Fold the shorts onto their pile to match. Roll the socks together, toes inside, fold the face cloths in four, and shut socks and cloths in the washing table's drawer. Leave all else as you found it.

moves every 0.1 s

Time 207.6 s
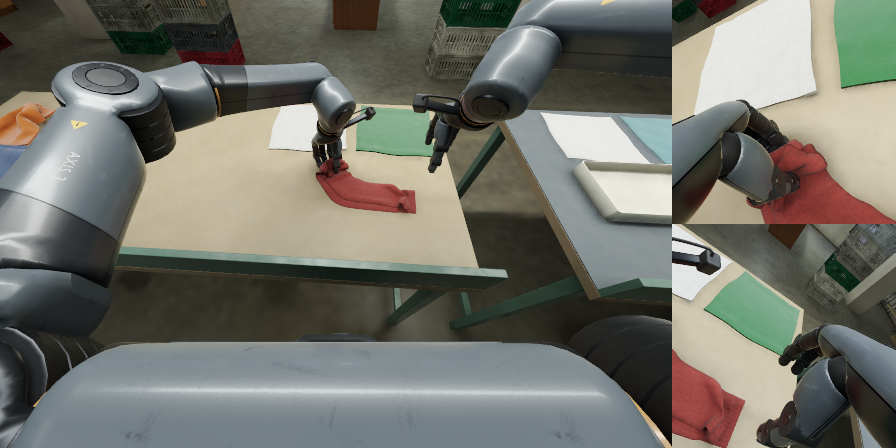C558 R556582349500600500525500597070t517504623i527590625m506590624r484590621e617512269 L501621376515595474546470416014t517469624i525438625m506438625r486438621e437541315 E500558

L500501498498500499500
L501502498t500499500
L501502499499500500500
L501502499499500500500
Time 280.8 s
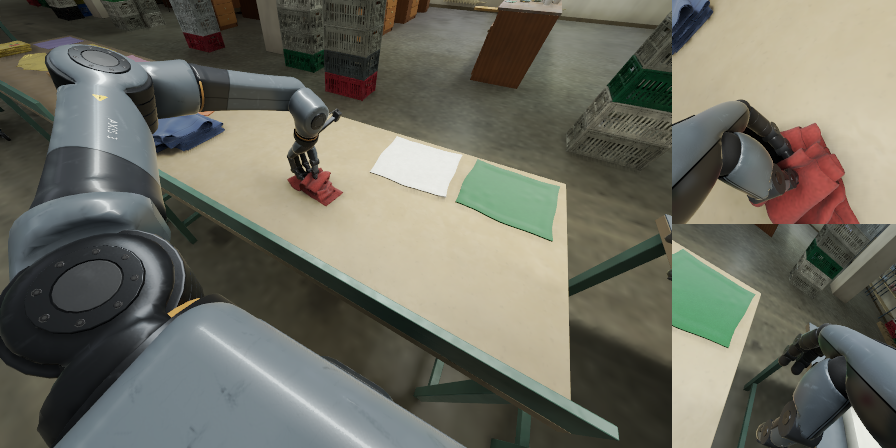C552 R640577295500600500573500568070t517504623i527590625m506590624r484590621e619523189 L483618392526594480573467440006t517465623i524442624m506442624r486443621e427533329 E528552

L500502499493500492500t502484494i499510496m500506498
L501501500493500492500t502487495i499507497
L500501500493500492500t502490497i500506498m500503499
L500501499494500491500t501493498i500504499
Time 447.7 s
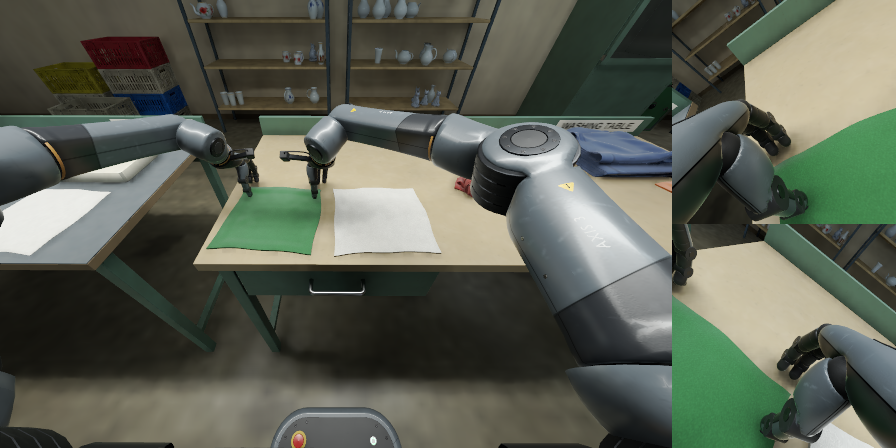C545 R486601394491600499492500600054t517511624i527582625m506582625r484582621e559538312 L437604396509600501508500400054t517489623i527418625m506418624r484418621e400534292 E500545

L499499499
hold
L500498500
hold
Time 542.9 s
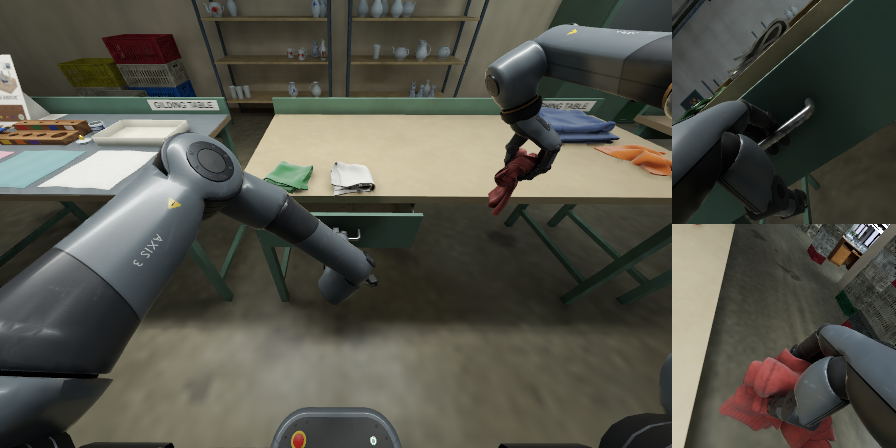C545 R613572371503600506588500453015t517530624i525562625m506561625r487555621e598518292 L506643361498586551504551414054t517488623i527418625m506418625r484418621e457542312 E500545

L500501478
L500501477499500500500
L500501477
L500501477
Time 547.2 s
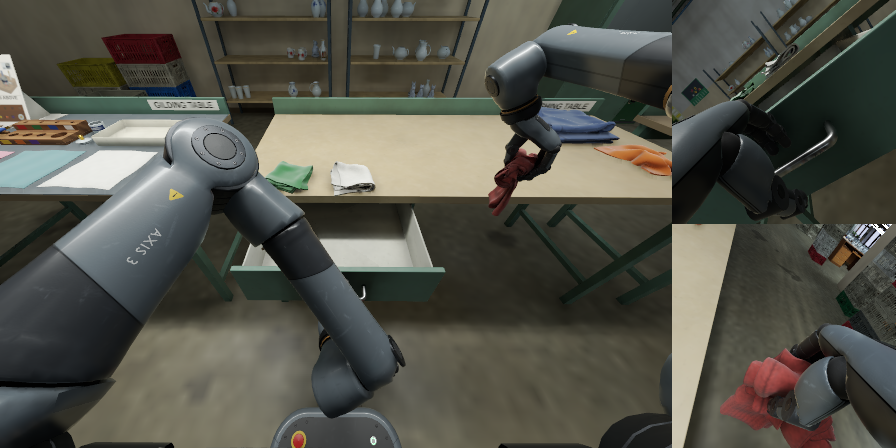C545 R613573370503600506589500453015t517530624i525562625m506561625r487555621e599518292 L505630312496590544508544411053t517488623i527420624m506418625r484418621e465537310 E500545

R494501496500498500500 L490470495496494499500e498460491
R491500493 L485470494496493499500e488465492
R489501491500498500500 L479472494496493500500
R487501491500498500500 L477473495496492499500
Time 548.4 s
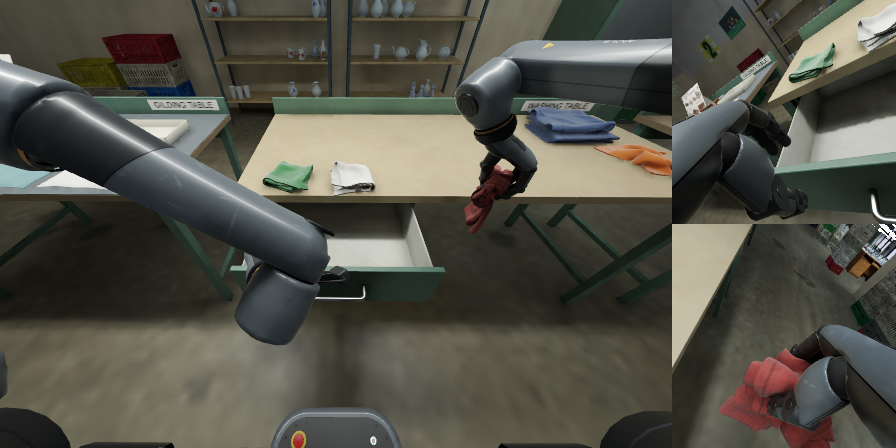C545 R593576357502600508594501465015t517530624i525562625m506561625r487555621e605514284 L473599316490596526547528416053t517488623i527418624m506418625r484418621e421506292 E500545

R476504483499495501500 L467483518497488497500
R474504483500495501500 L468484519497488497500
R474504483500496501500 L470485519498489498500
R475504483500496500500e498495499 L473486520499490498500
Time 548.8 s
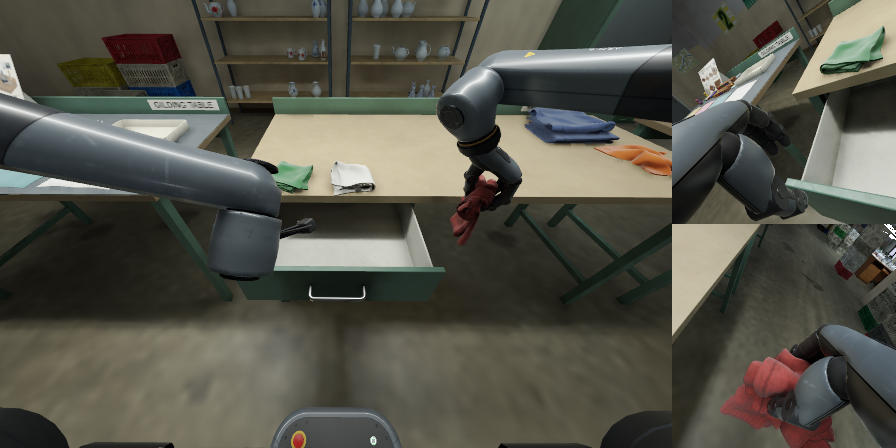C545 R582577350500600508596502472015t517530624i525562625m506561625r487555621e605514282 L459592323490597520562522424053t517488623i527418624m506418625r484418621e404507280 E500545

R475504483500496500500e497494500 L476488521499491498500
R473505482499495501500e497496501 L477489522499491499500
R473505482499495501500 L478489523500492499500
R474504482500495501500 L479490525500493498500
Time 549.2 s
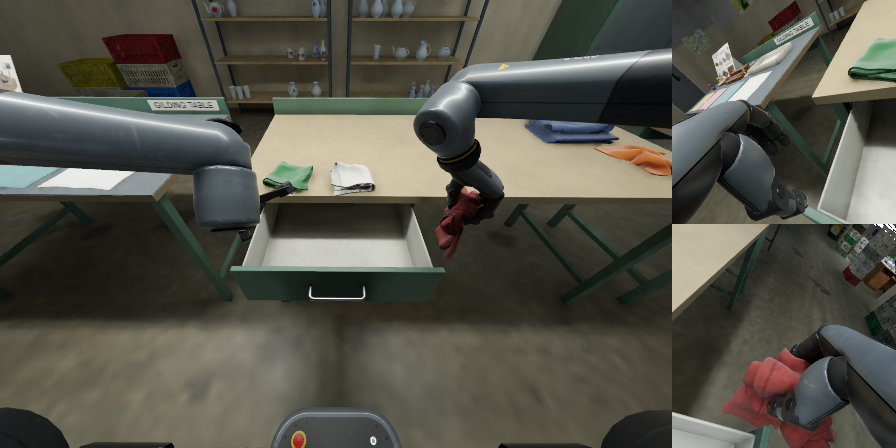C545 R569580341500600508598502480015t517530624i525562625m506561625r487555621e604512282 L448587335491598518573519434053t517488623i527418624m506418625r484418621e398509274 E500545

R473504481500495501500 L480491526500492498500
R473505482499496501500 L481491527500492499500
R473505483499496501500 L483492528500493499500
R473505482500496500500 L485493528500494498500
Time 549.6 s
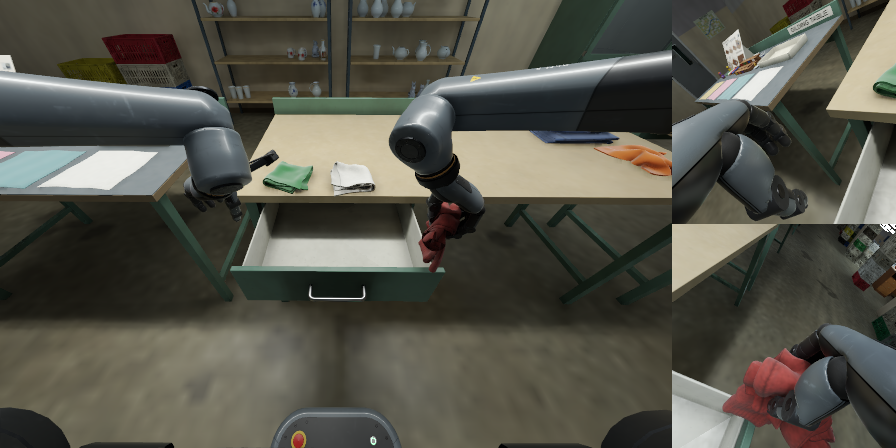C545 R558582334498600507599503486015t517530624i525562625m506561625r487555621e601511285 L441584345491598516580517442053t517488623i527418624m506418625r484418621e397510274 E500545

R474504482500496500500 L486494527500494498500
R475503483500496501500e488495506 L487495527500494499500
R478504485500497501500 L489495525500495499500
R487502491499498501500 L494497514500497499500
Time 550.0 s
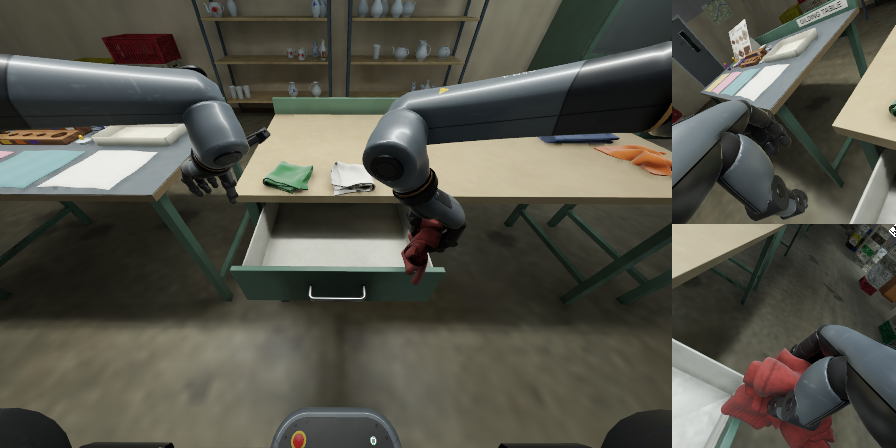C545 R548584327498600508600503491015t517530624i525562625m506561625r487555621e596509288 L435581357492599514585514449053t517488623i527418624m506418625r484418621e399511277 E500545

L498499504
hold
R501500499500500500500
hold
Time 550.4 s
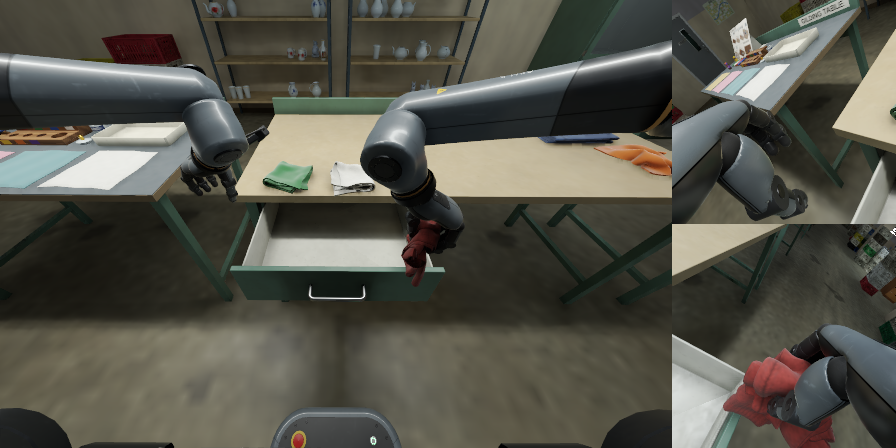C545 R546584326497600507600504492015t517530624i525562625m506561625r487555621e596509288 L434581358493599514585514450053t517488623i527418624m506418625r484418621e399511278 E500545

hold
B507500500
B520500500
B535500500
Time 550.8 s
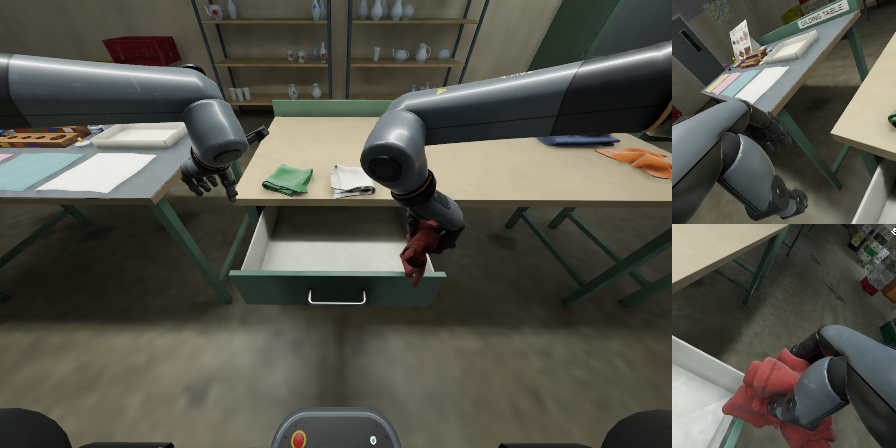C545 R546583326497600508600504492015t517530624i525562625m506561625r487555621e596509288 L434581358493599515585514450053t517488623i527418624m506418625r484418621e399511277 E500545

B546500500
B553500501
B554500501
B548500500
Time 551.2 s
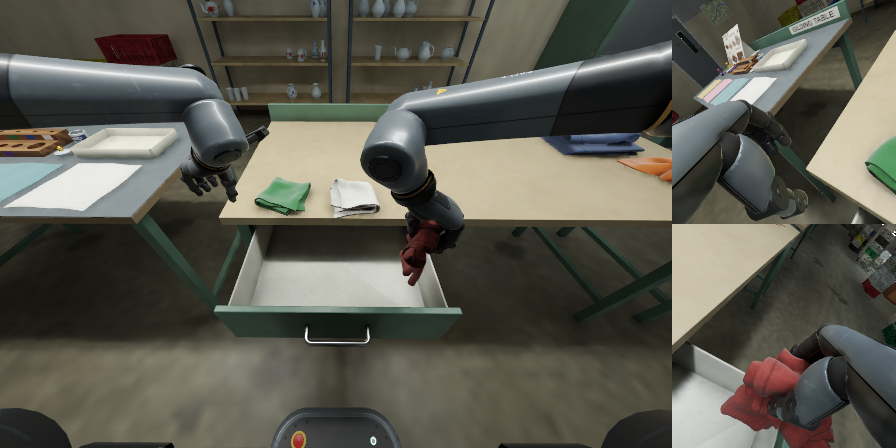C545 R547584326497600507600504492015t517530624i525562625m506561625r487555621e596509285 L434581358493599514585514450053t517488623i527418624m506418625r484418621e399511274 E500545

B537500500
B522500500
hold
L500497496
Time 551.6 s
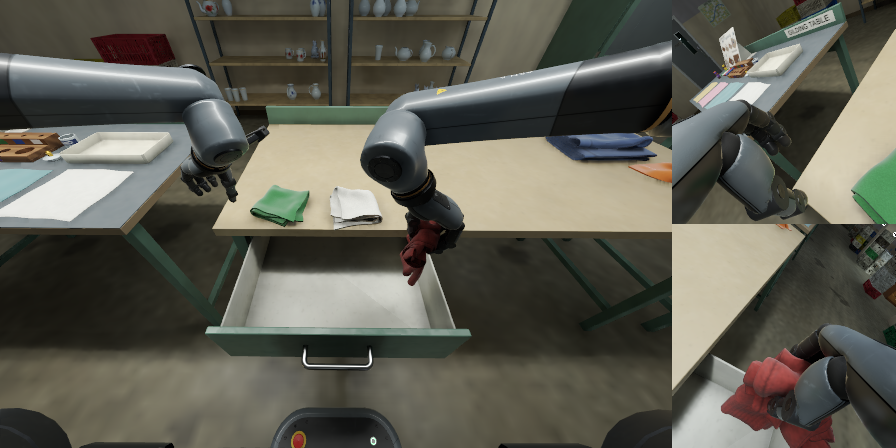C545 R547584326497600507600504492015t517530624i525562625m506561625r487555621e596509287 L434581358493599514585514450053t517488623i527418624m506418625r484418621e399511277 E500545

hold
hold
hold
hold
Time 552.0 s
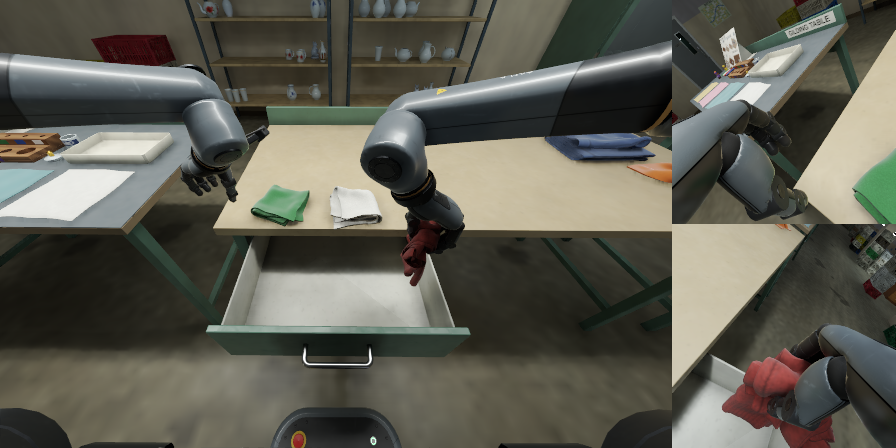C545 R547584326497600507600504492015t517530624i525562625m506561625r487555621e596509288 L434581358493599514585514450053t517488623i527418624m506418625r484418621e399511277 E500545

hold
hold
hold
hold
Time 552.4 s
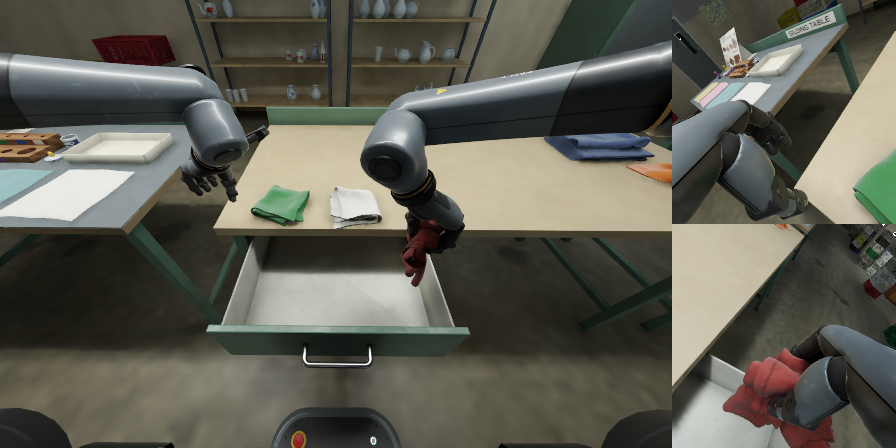C545 R547584326497600507600504492015t517530624i525562625m506561625r487555621e596509288 L434581358493599515585514450053t517488623i527418624m506418625r484418621e399511278 E500545

hold
hold
hold
hold
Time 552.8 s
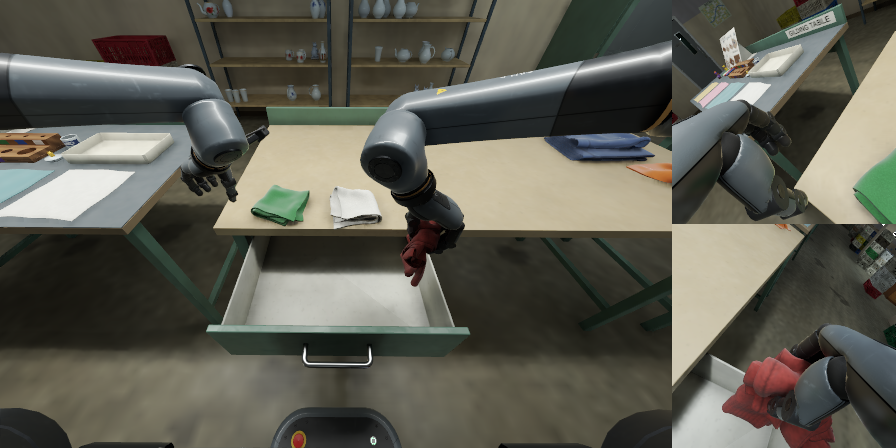C545 R547584326497600507600504492015t517530624i525562625m506561625r487555621e596509288 L434581358493599515585514450053t517488623i527418624m506418625r484418621e399511278 E500545

hold
hold
hold
R491505499500500501500
R482511499
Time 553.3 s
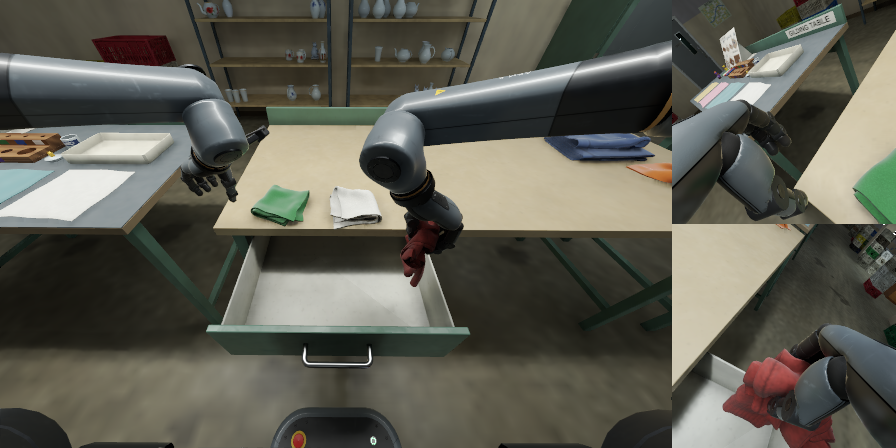C545 R545585326496600507600504492015t517530624i525562625m506561625r487555621e595510289 L434581358492599515585514450053t517488623i527418624m506418625r484418621e399511278 E500545

R477516500500499501500
R477518500500499502500
R478519499500499503500
R480521500
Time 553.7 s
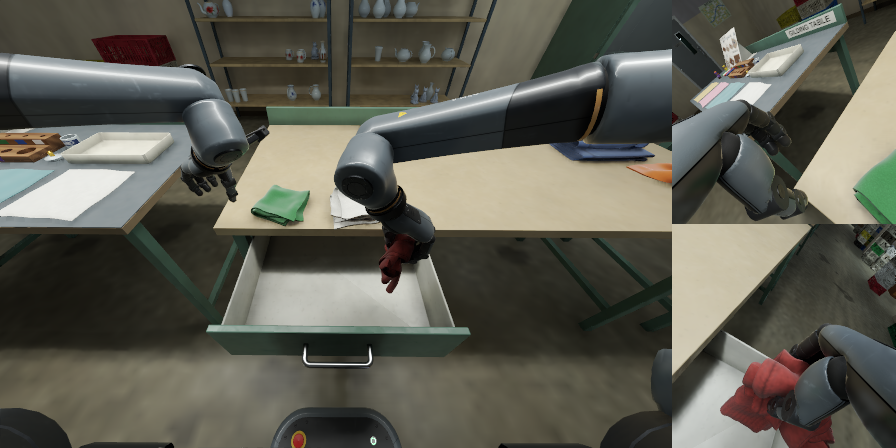C545 R535592325494600507600506493015t517530624i525562625m506561625r487555621e587512296 L434581358493599515585514450053t517488623i527418624m506418625r484418621e399511278 E500545

R482523500501499502500
R484524500501499503500
R485526499500500503500
R487527499500500503500e488510510
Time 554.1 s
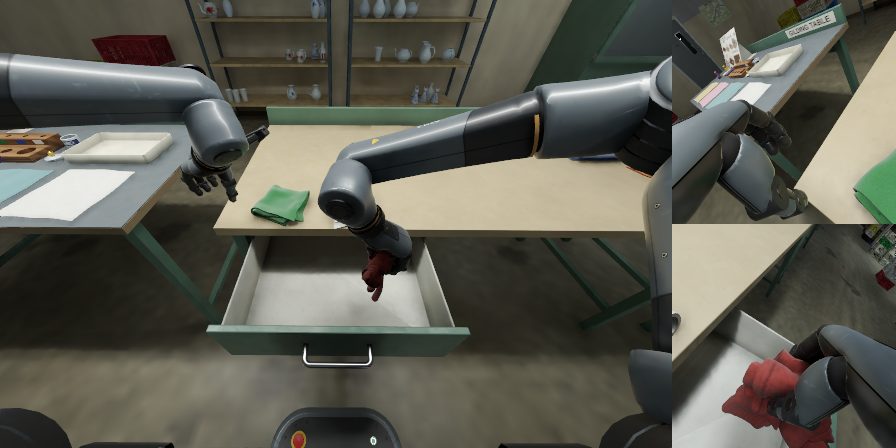C545 R528602326491599508599509494015t517530624i525562625m506561625r487555621e581518302 L434581358493599515585514450053t517488623i527418624m506418625r484418621e399511278 E500545

R490527500
R491526500500500502500
R493525499500500503500
R496523499
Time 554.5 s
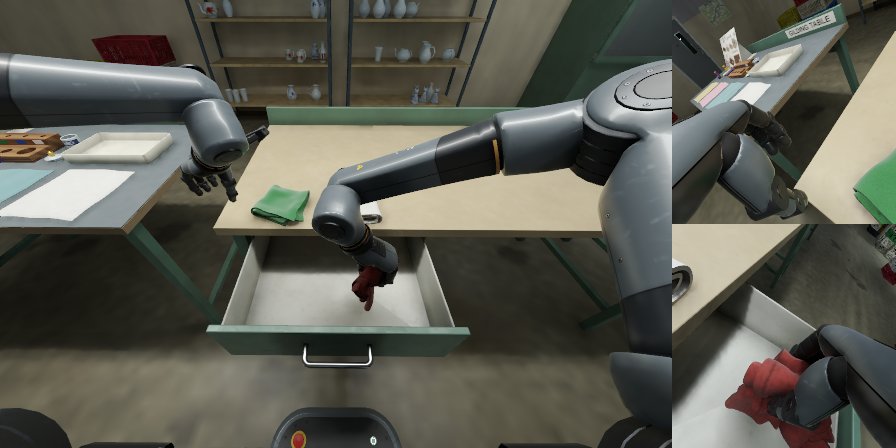C545 R524614325488599507599512493015t517530624i525562625m506561625r487555621e576523306 L434581358493599515585514450053t517488623i527418624m506418625r484418621e399511278 E500545

R498513500
R499504500
hold
hold
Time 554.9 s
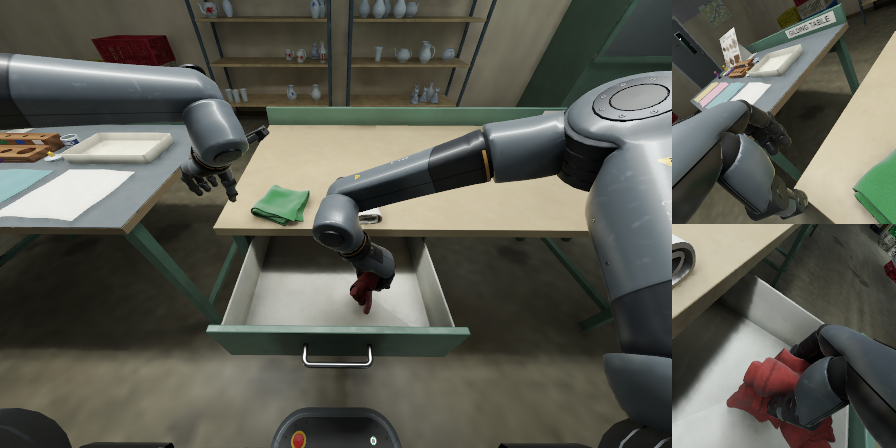C545 R523619326487599508599513493015t517530624i525562625m506561625r487555621e575525307 L434581358493599515585514450053t517488623i527418624m506418625r484418621e399511278 E500545

hold
hold
hold
hold
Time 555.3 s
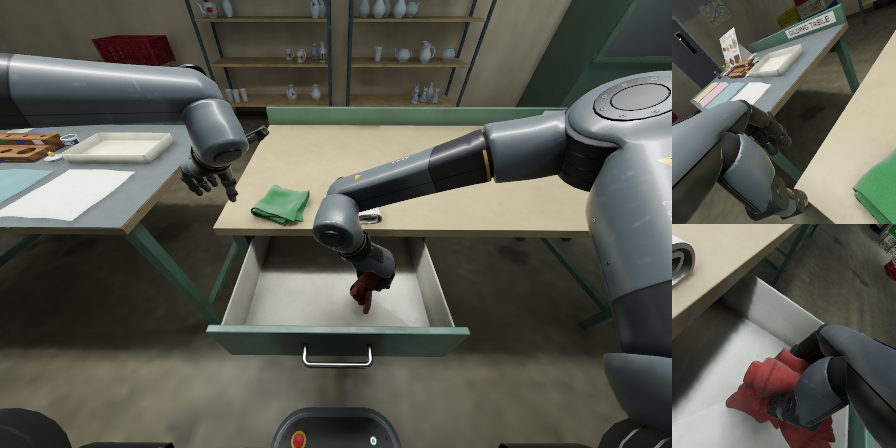C545 R523619326487599508599514493015t517530624i525562625m506561625r487555621e575525307 L434581358493599515585514450053t517488623i527418624m506418625r484418621e399511278 E500545

hold
hold
hold
hold
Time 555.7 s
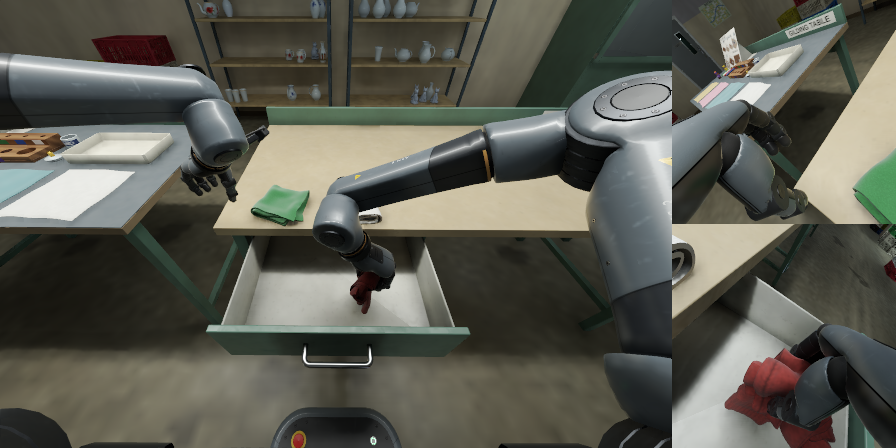C545 R523619326487599508599514493015t517530624i525562625m506561625r487555621e575525307 L434581358493599515585514450053t517488623i527418624m506418625r484418621e399511278 E500545

hold
R501505499
R502510499
R503511500
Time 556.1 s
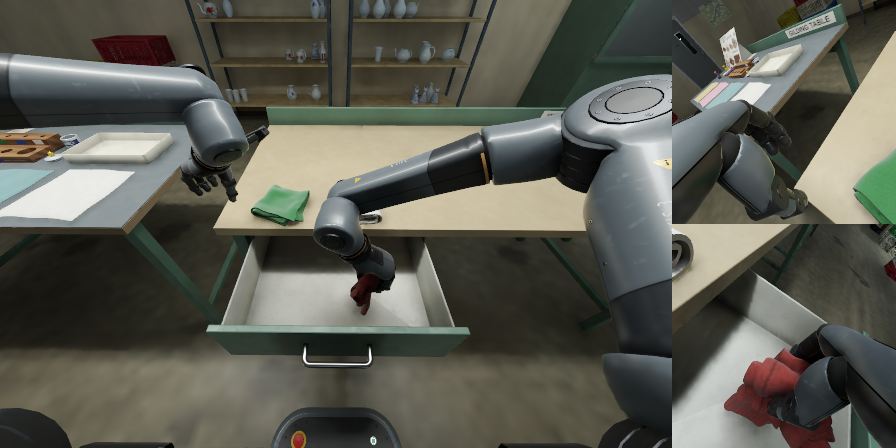C545 R523621325487599508599514493015t517530624i525562625m506561625r487555621e575526307 L434581358493599515585514450053t517488623i527418624m506418625r484418621e399511278 E500545

R505510500
R508509500
R510509499
R512508499
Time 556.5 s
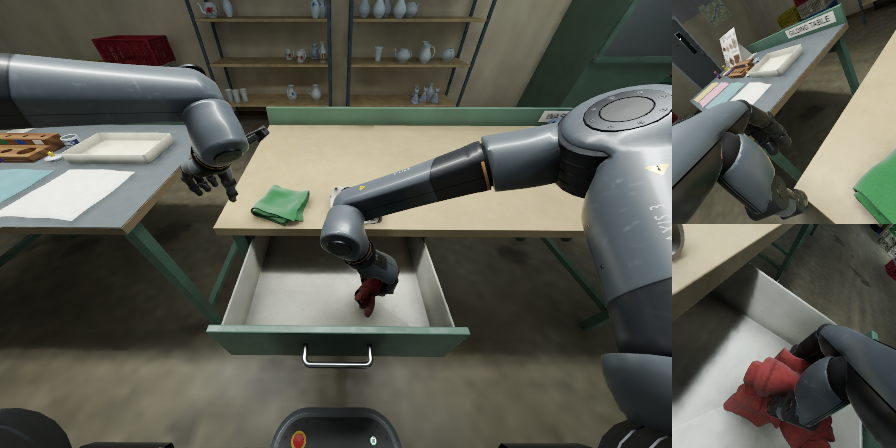C545 R526625325487599508599514493015t517530624i525562625m506561625r487555621e577528307 L434581358493599515585514450053t517488623i527418624m506418625r484418621e399511278 E500545

R514507500
R515507500
R516508499
R515508499
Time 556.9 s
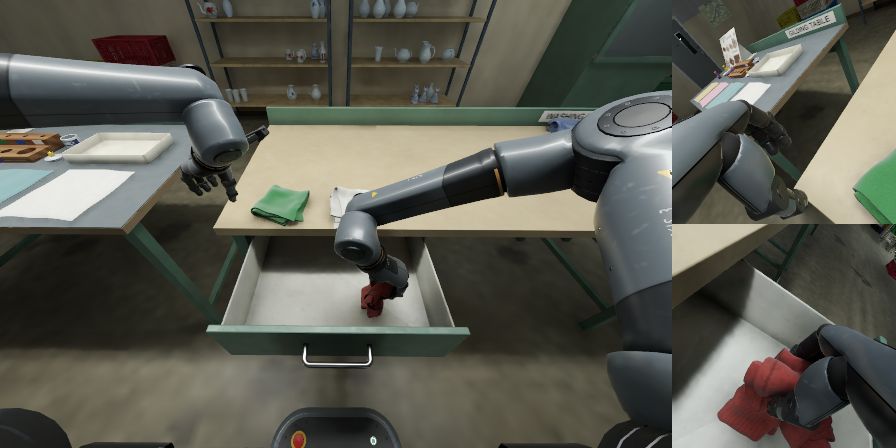C545 R533629325487599508599514493015t517530624i525562625m506561625r487555621e581529306 L434581358493599515585514450053t517488623i527418624m506418625r484418621e399511278 E500545

R514508500
R513509500500500499500
R513510500500500498500
R512511500500499497500
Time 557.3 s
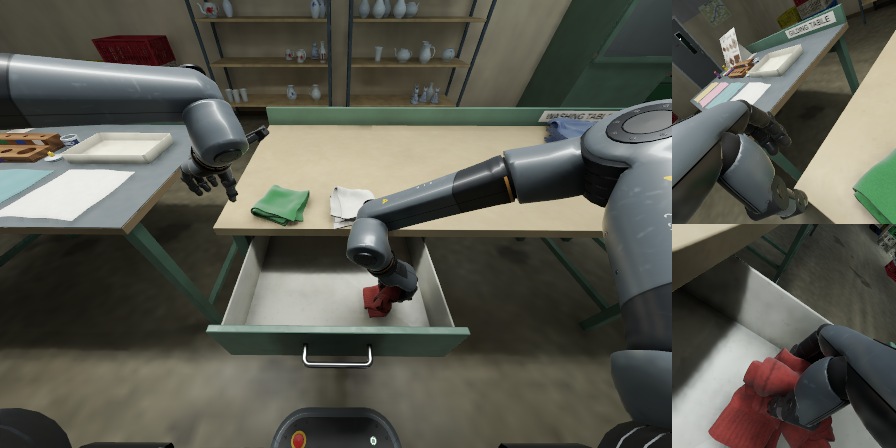C545 R539633325488599508599512493015t517530624i525562625m506561625r487555621e584530305 L434581358493599515585514450053t517488623i527418624m506418625r484418621e399511278 E500545

R511511499
R510511499500500498500
R510511500500500497500
R510511500500500497500
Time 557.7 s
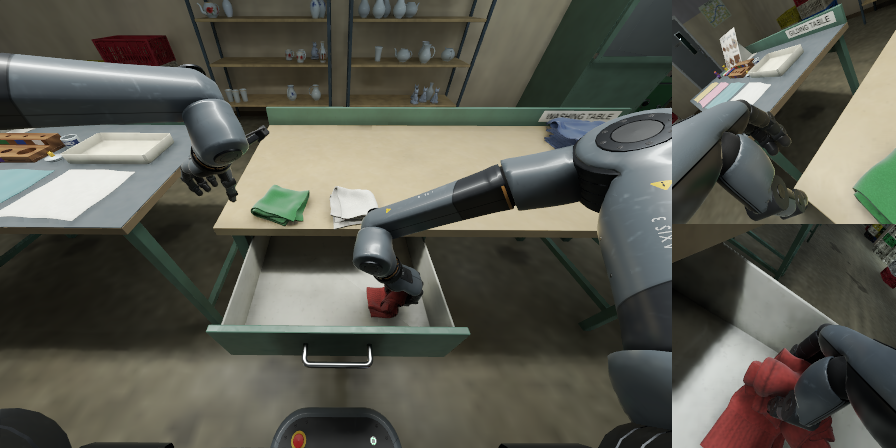C545 R544638325492599507599508494015t517530624i525562625m506561625r487555621e585533306 L434581358493599515585514450053t517488623i527418624m506418625r484418621e399511278 E500545

R510510500500500497500
R509510500500500497500
R508510499500500496500e492505504
R507510499500500496500
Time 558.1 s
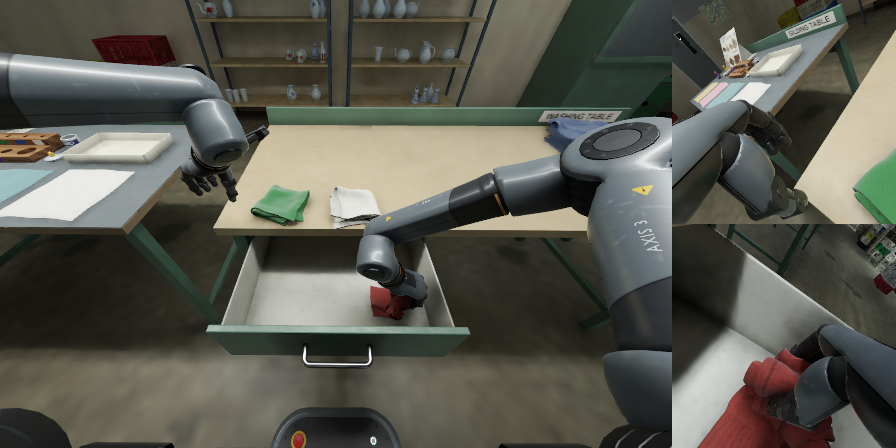C545 R547642325496600507600504494015t517530624i525562625m506561625r487555621e583535307 L434581358493599515585514450053t517488623i527418624m506418625r484418621e399511278 E500545

R505508500500500497500
R504505500
hold
hold
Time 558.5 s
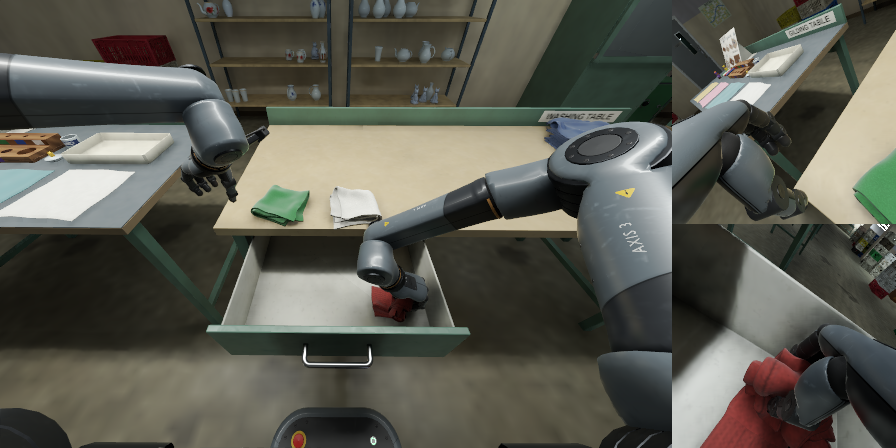C545 R550645325500600507600500494015t517530624i525562625m506561625r487555621e582537308 L434581358493599515585514450053t517488623i527418624m506418625r484418621e399511278 E500545

hold
R497499500500500495500
R495499500499500490500
R494499501499500489500
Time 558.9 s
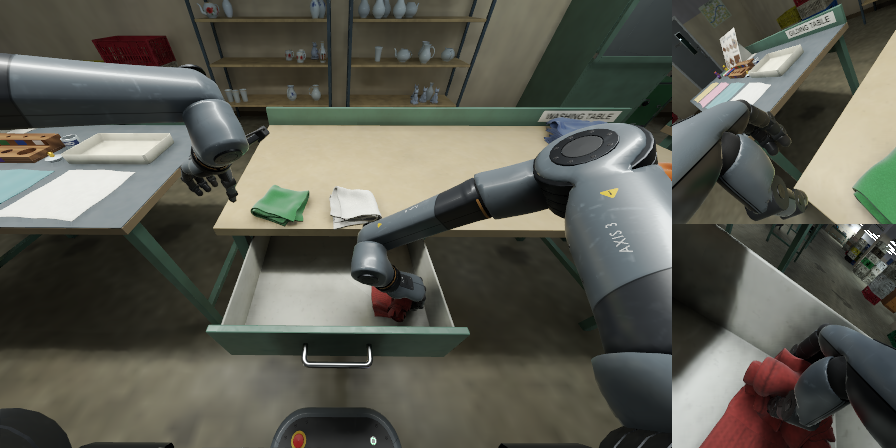C545 R549645325505600507600495494015t517530624i525562625m506561625r487555621e577538309 L434581358492599515585514450053t517488623i527418624m506418625r484418621e399511278 E500545

R494499501499500489500
R494499500500500489500
R494500500500499489500
R494500500499500489500
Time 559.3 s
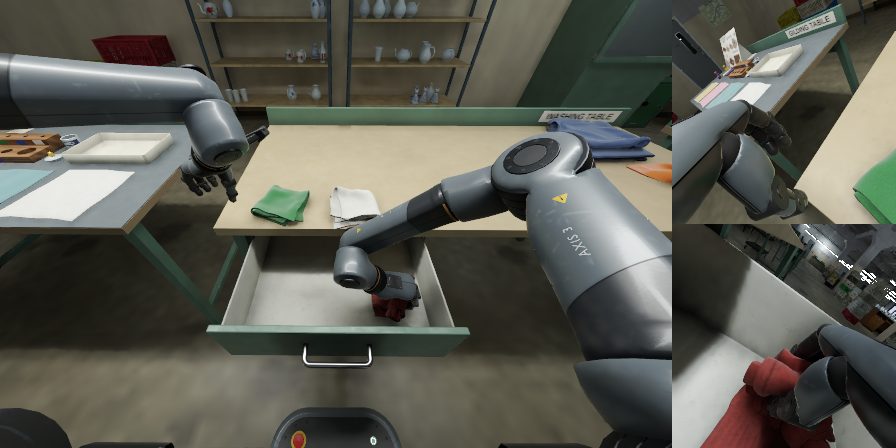C545 R547644325524597506597477494014t517531624i525562625m506561625r487555621e567542312 L434581358492599515585514450053t517488623i527418624m506418625r484418621e399511278 E500545

R494500500499500489500
R495500500500500489500
R495499500500500490500
R497499500500500494500
